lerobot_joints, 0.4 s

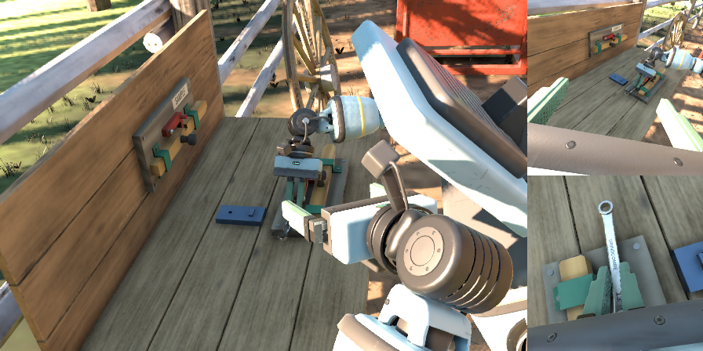R joints 93 69 -64 93 -64 77 -68, 509 -342 54, 4 61 -79, 100 -7 0, 13. L joints 111 44 -12 137 -85 86 32, 346 143 438, 57 -77 -29, -82 -56 -12, 110. Torso joints 390. Base. Camera 283 649 812, 24 -80 -54, -97 -23 -9
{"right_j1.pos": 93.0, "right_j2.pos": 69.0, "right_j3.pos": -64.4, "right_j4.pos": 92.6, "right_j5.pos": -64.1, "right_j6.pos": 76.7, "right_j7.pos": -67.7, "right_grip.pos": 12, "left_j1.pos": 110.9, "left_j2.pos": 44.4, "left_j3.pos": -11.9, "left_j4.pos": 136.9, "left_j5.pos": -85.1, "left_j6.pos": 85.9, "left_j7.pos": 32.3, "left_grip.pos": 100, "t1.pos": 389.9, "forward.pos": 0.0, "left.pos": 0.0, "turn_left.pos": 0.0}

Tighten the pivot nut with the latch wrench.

{"right_j1.pos": 92.2, "right_j2.pos": 70.8, "right_j3.pos": -64.6, "right_j4.pos": 97.2, "right_j5.pos": -69.1, "right_j6.pos": 67.0, "right_j7.pos": -52.3, "right_grip.pos": 0, "left_j1.pos": 110.9, "left_j2.pos": 44.4, "left_j3.pos": -11.8, "left_j4.pos": 136.9, "left_j5.pos": -85.1, "left_j6.pos": 85.9, "left_j7.pos": 32.3, "left_grip.pos": 100, "t1.pos": 389.9, "forward.pos": 0.0, "left.pos": -0.1, "turn_left.pos": 0.0}
